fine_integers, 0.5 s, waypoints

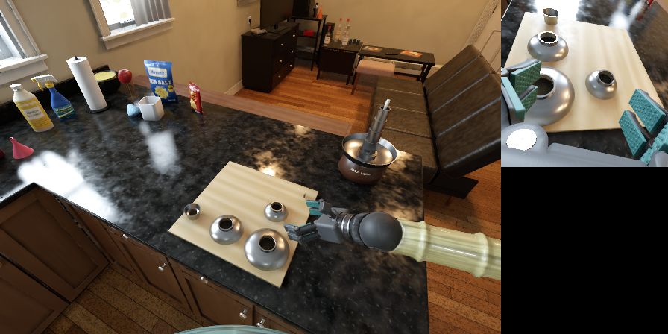R 583 20 139, 32 77 -55, 92 -40 -2, 106. Base. Head 18 42. Camera 129 25 737, 71 23 -67, 31 -95 0
58339,1961,13910,-19900,-12885,-10590,10588,0,0,0,3151,7353

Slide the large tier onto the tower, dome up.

52724,8842,8336,-18824,-13448,-10823,10590,0,-1,0,3148,7352
